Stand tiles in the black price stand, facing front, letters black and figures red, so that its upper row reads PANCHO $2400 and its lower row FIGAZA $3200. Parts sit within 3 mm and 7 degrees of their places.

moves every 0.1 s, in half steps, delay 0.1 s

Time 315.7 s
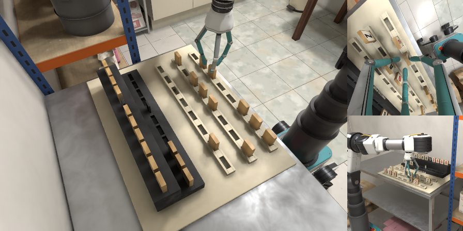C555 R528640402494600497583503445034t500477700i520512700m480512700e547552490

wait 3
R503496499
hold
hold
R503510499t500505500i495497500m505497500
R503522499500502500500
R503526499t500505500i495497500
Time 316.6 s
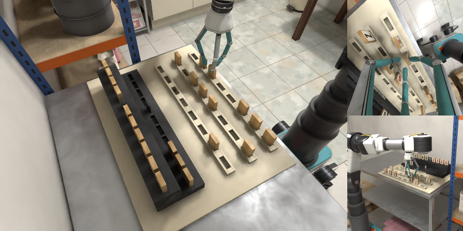C555 R528641401494600497583503445028t500480700i518510700m482510700e547552490

R501522498t500505500i495497500m505497500
Rt500505500i495497500
R501506498t500505500i495497500m505497500
Rt500506500i499500499m505497500
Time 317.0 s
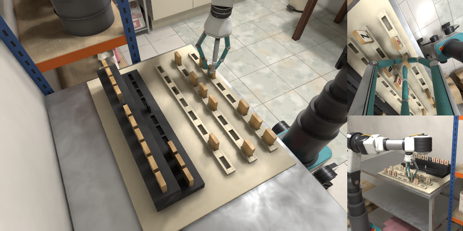C555 R528644401494600497583503444017t500486700i513508700m487507700e546553489

Rt500506500m505497500
R501500496t500506500m506497500
R501498496t500501499i498499499m506497499
Ri499499499m506497499
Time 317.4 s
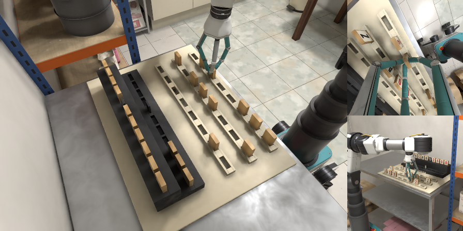C555 R528644401494600497583503444010t500491700i515509700m493503700e546553489

Rt500507498i491495497m506498497
R503494499t500513496i485491495m512494494
R503488499t500515494i480489492m517492491e509494505
R501464498
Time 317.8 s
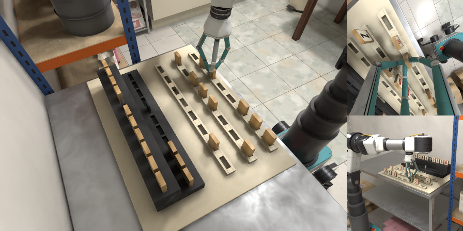C555 R528644401494600497583503444006t500494699i515509700m495502699e546553489

R499438491
R486414470
R472404443t500512496
R453420410
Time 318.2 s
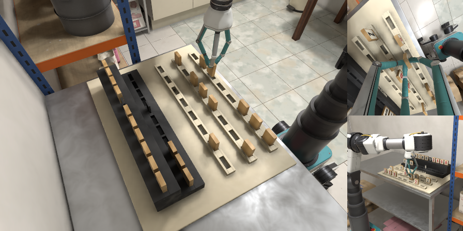C555 R526636399494600497583503444005t500495698i515509700m496502698e546550488

R438444384497498501500e430448396
R430472369e425452378
R427490361
R425498359
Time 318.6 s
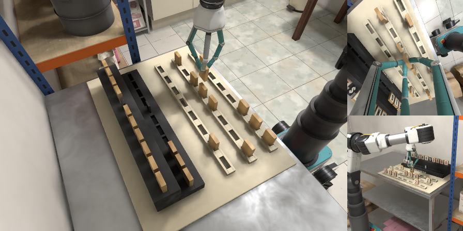C555 R517627383494600496583503444005t500495698i515509699m496502698e535542474

R423502358497498501500
R423504358
R425504359
R426506357496498501500e465506365
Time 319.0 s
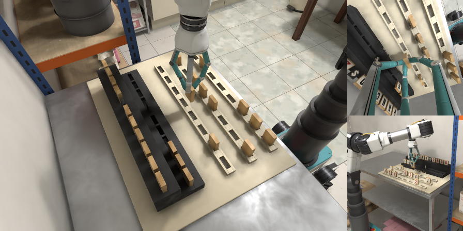C555 R504628361494600496584503445005t500495698i515509699m496502698e525539453

R427508359
R429512366
R439520382
R456532415
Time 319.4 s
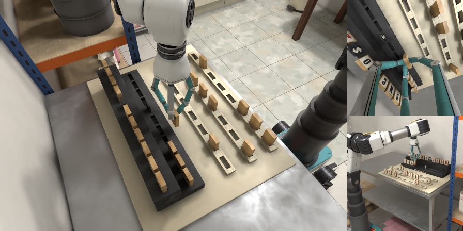C555 R493630340495600495584501446005t500495698i515509699m496502698e520540431

R475538448
R489532475
hold
hold
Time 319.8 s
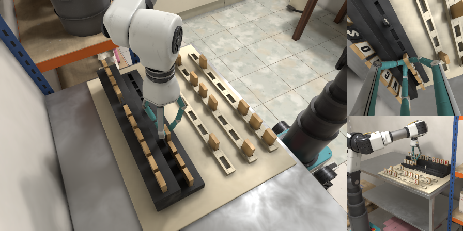C555 R488635332495600495584502446005t500495698i515509699m496502698e518544419

hold
R504498499499498502500
hold
hold
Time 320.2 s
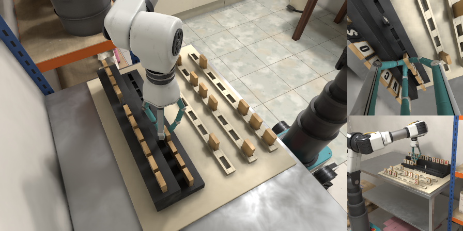C555 R488636331494600494584502446005t500495698i515509699m496502698e518545419

R502498501
R502502501
R501506503
R501510503
R502512501
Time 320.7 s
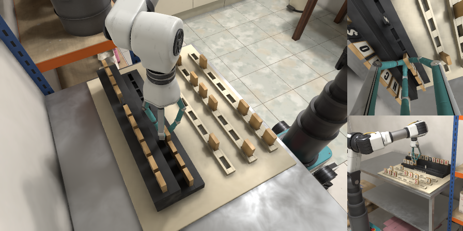C555 R487636332494600494584502446005t500495698i515509699m496502698e518545419

R502512501
R503514499
R503514499
R504514499
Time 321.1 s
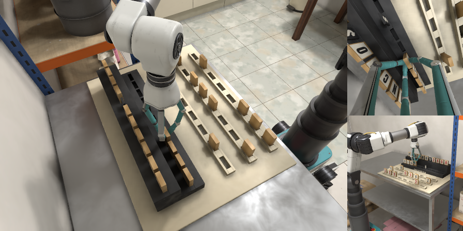C555 R487639332494600494584502446005t500495698i515509699m496502699e518546420

R504510499
R504506499
hold
hold
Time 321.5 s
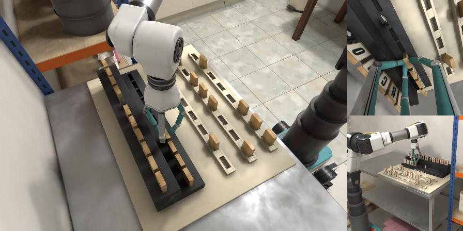C555 R487641332494600494584502446005t500495698i515509699m496502698e518547419

hold
hold
R501500498t500507497i489493496m509495496
Rt500501500i499499500m501500500
Rt500499500i501500500m499500500
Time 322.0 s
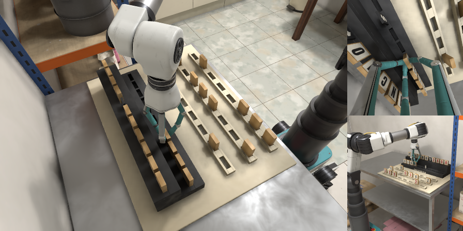C555 R487641332494600494584502446006t500495698i515509700m495502699e518547419

Rt500498500i501501500m499501500
R502498501t500498500i501501500m499501500
R502492501t500498500i502501500m498501500
R504470501t500490500i506503499m490506500
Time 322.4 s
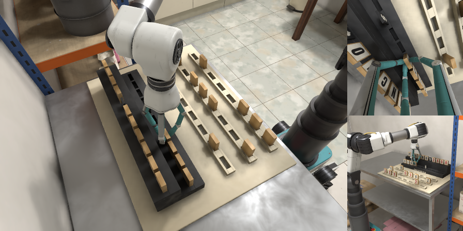C555 R487641332494600494584502446011t500492699i517511700m493503699e518547419

R504446508t500486500i509504499m487508500
R506428533500502500500t500488501i506503500
R509424566i501500500
R514442603i498499500
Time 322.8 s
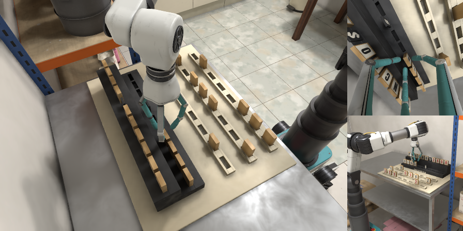C555 R487634334494600494584502446036t500478699i525515699m481511699e518545421

R516464629i497498500e517480625
R519486645503500499500i496498500e523490633
R520498649
R521508651
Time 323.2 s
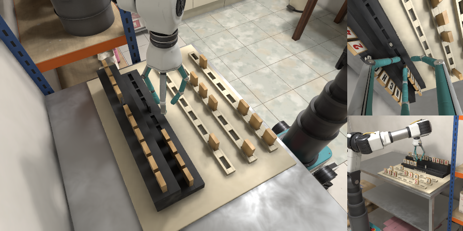C555 R489628353494600494584502446034t500477700i521512699m480511699e521540439

R519510651503502499500
R519512651
R519510651
R519510651
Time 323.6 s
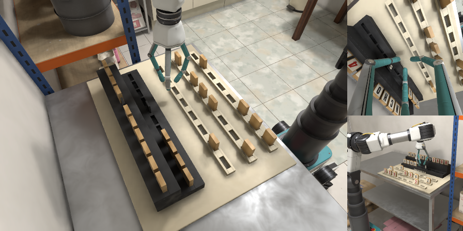C555 R492630377494600495584502445034t500477700i520512699m480511699e527542460

R519510651502500501500
R519512651504502501500
R520514649
R518518640
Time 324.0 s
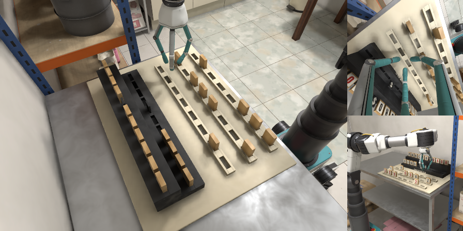C555 R495632400494600495583503445034t500477700i520512699m480511699e538547480

R517526625
R515534593
R509538557
R506530527
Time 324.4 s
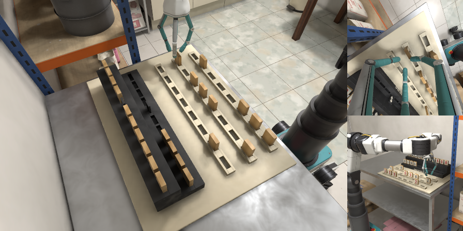C555 R497637418493600496583503444034t500477700i520512699m480511699e551554494

hold
R503506503
hold
hold
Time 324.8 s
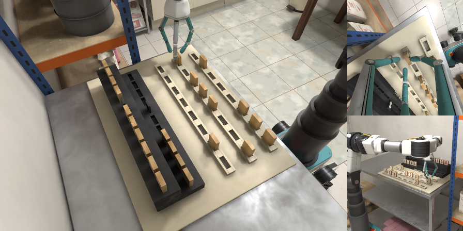C555 R498640421494600496583503444034t500477700i520512699m480511699e553555495

hold
R504510499t500503500i498499501m502499501
R504522499t500506500i496498501m503498501
R504526501i496497500m504498500
R503522499500502500500t500506500i495496500m505497500
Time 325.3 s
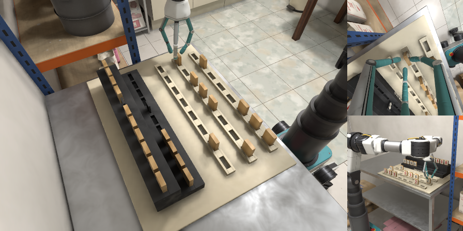C555 R498641421494600497583503444029t500480700i518511700m482510700e553556496

Rt500505500i495497500m505497500
R503506499t500506500i495497500m505497500
R501500498t500506500i498499500m505497500
Rt500506500m505497500
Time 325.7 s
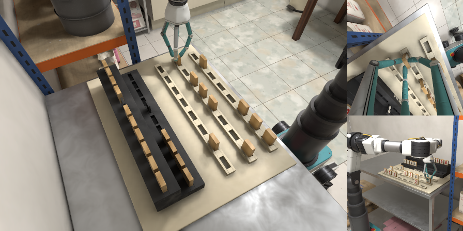C555 R498644421494600497583503444016t500487700i514508700m488507700e553556495

Rt500507500i499499499m505497500
R501498498t500501499m506497499
Rm506497500
Rt500506498i492496497m504498498
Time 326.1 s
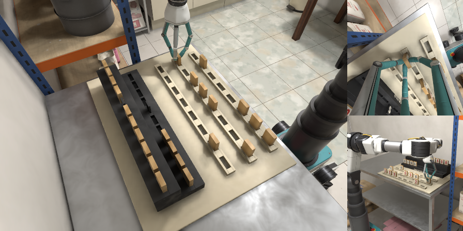C555 R497644421494600497583503444010t500492700i516509701m493503700e552556495

R503494499t500513497i486492495m509496496
R503488499t500517494i480488492m515493492
R501464496i479487492m517491492
R501438490i480487492
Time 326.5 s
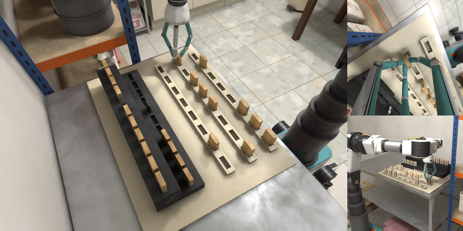C555 R497644421494600497583503444006t500495699i515509700m495503699e552556495

R496412465
R493404435500498500500
R486420397e438446432
R481444368
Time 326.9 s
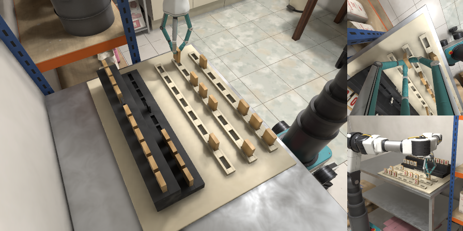C555 R497634417494600496583503444005t500496699i515509700m496503699e551554493

R478470352
R476486345
R477498342497498501500
R477502340
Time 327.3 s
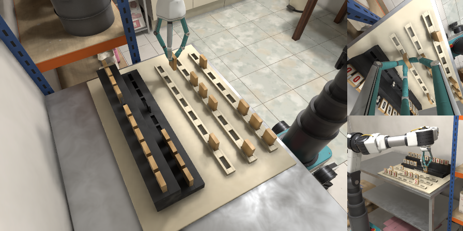C555 R493627397494600497583503444005t500496699i515509700m496503699e537545478

R477506340e435482366
R478504338e443486362
R476504337497498501500e450492354
R477508340e458502354
